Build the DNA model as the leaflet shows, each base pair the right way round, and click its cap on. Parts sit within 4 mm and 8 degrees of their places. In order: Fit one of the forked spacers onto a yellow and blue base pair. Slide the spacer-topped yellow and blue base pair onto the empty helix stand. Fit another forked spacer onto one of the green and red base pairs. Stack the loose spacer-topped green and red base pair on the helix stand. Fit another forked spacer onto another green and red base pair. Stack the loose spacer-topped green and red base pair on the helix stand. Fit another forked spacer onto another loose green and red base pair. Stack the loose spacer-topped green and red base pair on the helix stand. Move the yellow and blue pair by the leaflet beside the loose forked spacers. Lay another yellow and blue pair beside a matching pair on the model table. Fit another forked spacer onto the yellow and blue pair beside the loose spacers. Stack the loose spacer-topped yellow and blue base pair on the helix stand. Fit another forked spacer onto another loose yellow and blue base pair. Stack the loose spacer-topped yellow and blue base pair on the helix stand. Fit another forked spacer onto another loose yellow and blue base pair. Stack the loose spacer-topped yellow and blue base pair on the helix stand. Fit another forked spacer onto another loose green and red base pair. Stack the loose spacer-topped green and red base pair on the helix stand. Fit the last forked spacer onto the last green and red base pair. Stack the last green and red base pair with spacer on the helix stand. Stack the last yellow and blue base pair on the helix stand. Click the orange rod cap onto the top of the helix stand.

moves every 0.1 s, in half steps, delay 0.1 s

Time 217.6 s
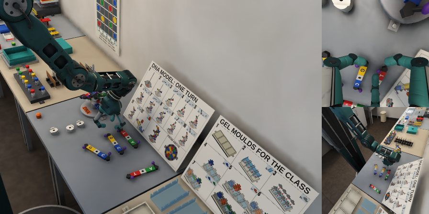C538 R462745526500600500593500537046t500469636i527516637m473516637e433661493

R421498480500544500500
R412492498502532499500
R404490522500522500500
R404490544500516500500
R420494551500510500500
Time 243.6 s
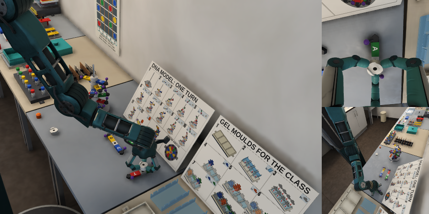C538 R502746468500600500492500400029t500476635i519511635m481511636e441662461

Ri496496497m504495497
Ri496496497m504495497
Rt500505498i494495497m506494496
R499506498502502499500t500509495i489491493m511491492
R499514498504504499500t500511494i486490490m515489489
R499520498t500511493i486490489m515489488
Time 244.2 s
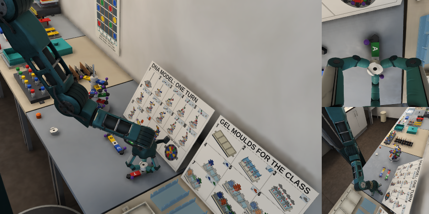C538 R502746468500600501492501400028t500477635i519511635m481511635e441662461

R500520500502500499500i486490489m515488488
R500518500i486489489m515488488
R500512500t500511494i486489489m515488488
R500508500i486489489m515488488
R498508501t500508496i489492493m512491492
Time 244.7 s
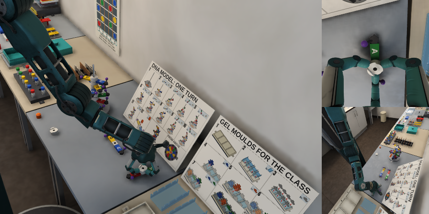C538 R502750468501600502491502400028t500477635i519511635m481511635e444660460

Rt500503499i496497498m504497498
Rt500499500i501500500m499500500
Rt500499500
Rt500498500i502501500m498501500
Rt500498500i502501500m498501500
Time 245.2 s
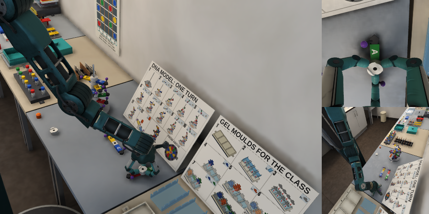C538 R502752468501600502491502400032t500475636i520512636m480512636e444660460

Rt500494500i506503500m494503500
Rt500494500i506503500m494503500
hold
Rt500499501
Rt500500501
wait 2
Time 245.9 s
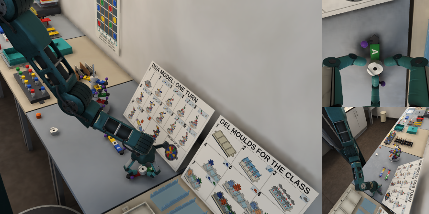C538 R502751468501600502491502400045t500469636i527515636m474515636e444660460

R500488500
R500476500t500501500i498499501m502499501
R497470497500496500500t500504500i497498501m503498501
R491472492500492500500t500504500m503498500
R479482487500480500500t500503499i498499499m502499499
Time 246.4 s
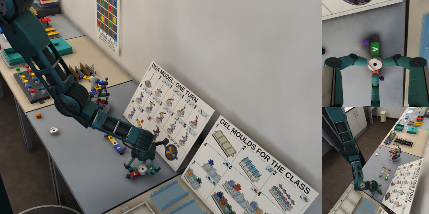C538 R501747468501600502493502400041t500471637i525514637m475514637e441661460

R468492480498468501500t500501500i499499500m501499500
R458498475497458503500t500501500i497498499m503499499
R456500472496454501500t500502499i495497498m505497498
R462502477497462500500t500501500i501500500m499500500
R474506485498474501500t500500501i502501501m498501501
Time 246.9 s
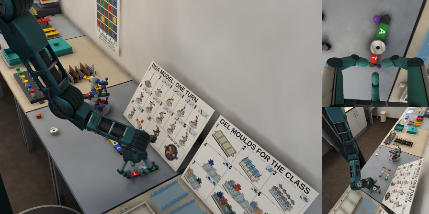C538 R492745462501600500524500403032t500474636i521512635m479512635e437663459

R485518492498486501500t500499501
R495526497
R499530498500498500500
R500528500t500504500i497499500m502499500
R501524502t500506500i495497500m504498500
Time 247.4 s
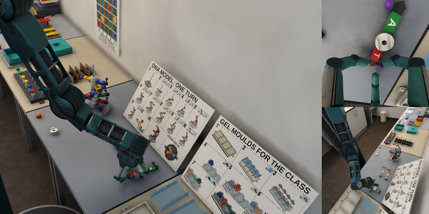C538 R490751460500600500533500406037t500473637i523513637m477513636e438663459

R500516500m504498500
R500508500t500504500i495497500m504498500
Rt500498500i495497500m504498500
Ri500500499m504498500
Rm504498500
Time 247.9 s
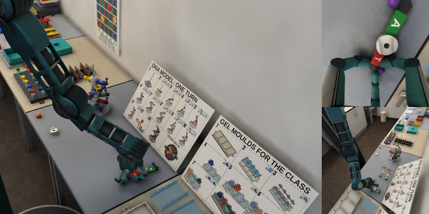C538 R490754460500600500533500406025t500478637i517510637m483510636e441661458

Rm504498500
Rm504498500
Rm504497500
Rm504497500
Rm504497500
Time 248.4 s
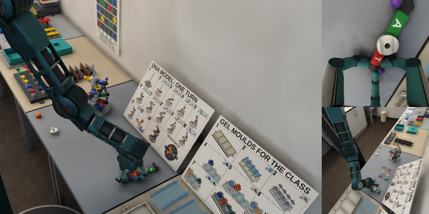C538 R489754460500600500533500406022t500477637i519511636m488507637e441661458

Rt500502499m501500499
Rt500504498i497498498m503498497
R500498500t500506498i494497497m505497496
R500492500500498500500t500506497i493496496m506496495
R498486501
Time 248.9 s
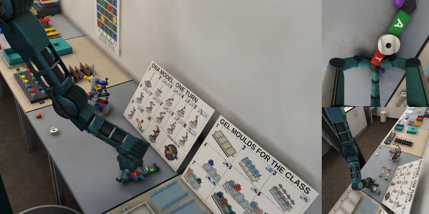C538 R489753460500600500533500406019t500478636i517510635m490506636e441661458

R498484501498496501500
R498484501500496503500i495497497
R500488500
hold
hold
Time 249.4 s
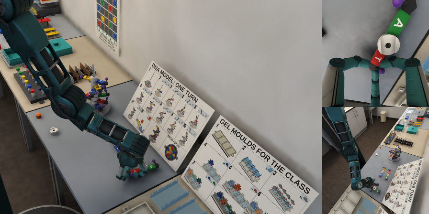C538 R489750461499600500536500407019t500478636i517510635m490506636e439662459

hold
R500492500
R500482500
R497470503
R495462507
R490462516
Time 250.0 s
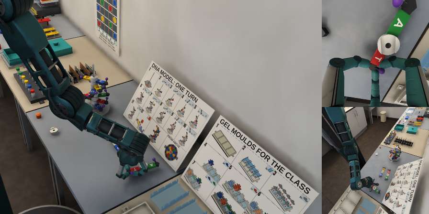C538 R489747461499600500536500407019t500478636i517510635m490506636e437663459

R482466528
R472466544500502500500
R463460559500504500500
R454454572500504500500
R449448579500504500500i494498497
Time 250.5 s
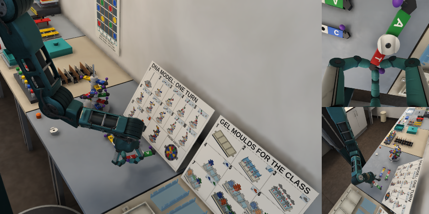C538 R483737469499600500535500406019t500478636i517510635m490506636e426668464

R447444583502504499500i494498497
R448444585502504499500i494498497
R448446585500504500500i494498497m506497496
R448446582501504502500i494498497
R447444583503504500500i494498497
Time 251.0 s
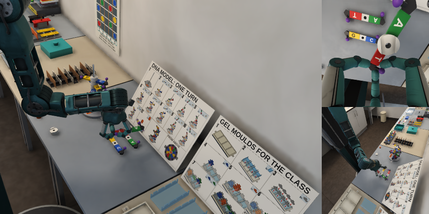C538 R470723491500600499531499405019t500478636i517510635m490506636e410671468

R447444583503504500500i494499497
R447444586501506502500i494499497
R445444584i494499497
R448446585500504500500i494499497
R448446585502504499500i494499497
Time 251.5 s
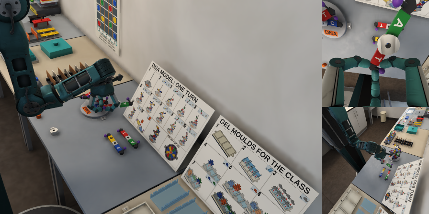C538 R456708512499600499528499404019t500478636i517510635m490506636e404671468

R448446585503506500500i494499497
R445446584i494499497m506497496
R447448586501504502500i494499497m506497496
R447450586501504502500i494499497m506497496
R447454586501504502500i494499497m506497496
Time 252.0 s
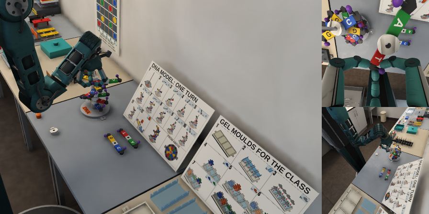C538 R442695534500600499524499403019t500478636i517510635m490506636e409670475

R448462582i494499497m506497496
R454472572500502500500i494499497m506497496
R462482560i494499497m506497496
R472494544503502500500i494499497m506497496
R480502529i494499497m506497496
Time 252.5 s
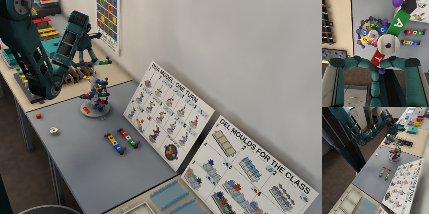C538 R429686554500600499522499402019t500478636i517510635m490506636e412668489

R489510515i494499497m506497496
R497512505500500500500i494499497m507497496
R500510500i494499497
Ri494499497
Ri494499497
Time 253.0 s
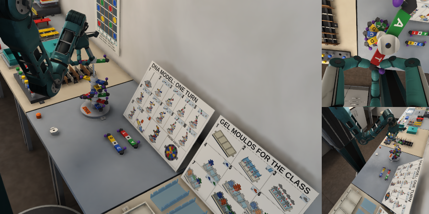C538 R426688558500600500521500402019t500478636i517510635m490506636e411667490

Ri494499497
Ri494499497
Ri494500497
Ri494500497
Ri494500497
Ri494500498
Ri494500498
R500500500i494500498
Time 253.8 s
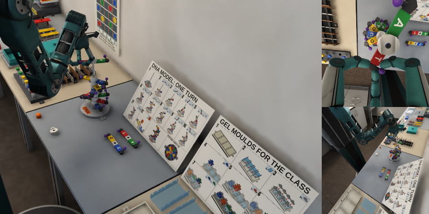C538 R426688558500600500521500402019t500478636i517510635m490506636e411667490

R501504502501500502500i494500497
R501508502i494500497
R501510502501500502500i494500497
R501508502501500502500i494500497
R500508500i494500497
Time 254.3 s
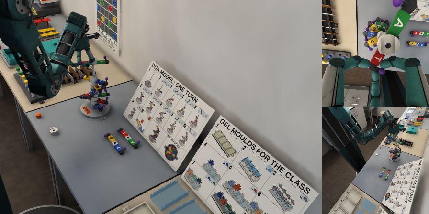C538 R426689559498600500521501402019t500478636i517510635m490506636e411668489

R500508500i494500498
R500508500i494500498
R500506500i494500498
Ri494500498m507496495
Ri494500498
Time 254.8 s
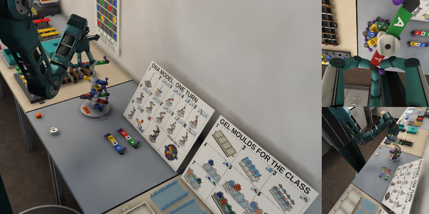C538 R426691559498600501521501402018t500479636i517510635m490506636e411668488

Ri494501498
Ri494501498m507497495
Ri494501498
R500494500i494501498
R500490500i494501498
R501486502i494501497
R500486500i494501497
